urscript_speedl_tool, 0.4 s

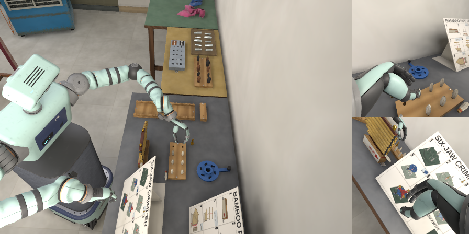R -232 940 321, 0 100 0, 98 0 18, 21, tips 13 22 104, 18 56 105, 3 56 105. L 65 960 612, -3 73 -68, -100 4 9, 21, tips 13 -23 105, 18 -56 106, 4 -56 105. Base. Camera 1063, 4 78 62, 100 -5 0

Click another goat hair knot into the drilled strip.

speedl(in_tool([0.000, 0.000, 0.000, 0.00, 0.00, 0.00]), a=5) # right
rq_move(187) # right
set_thumb([0.000, 0.000, 0.000]) # right
set_index([0.000, 0.000, 0.000]) # right
set_middle([0.000, 0.000, 0.000]) # right
speedl(in_tool([-0.063, -0.025, 0.059, 0.16, 0.19, -0.28]), a=5) # left
rq_move(188) # left
set_thumb([0.000, 0.000, 0.000]) # left
set_index([0.000, 0.000, 0.000]) # left
set_middle([0.000, 0.000, 0.000]) # left
set_base([0.000, 0.000, 0.000])
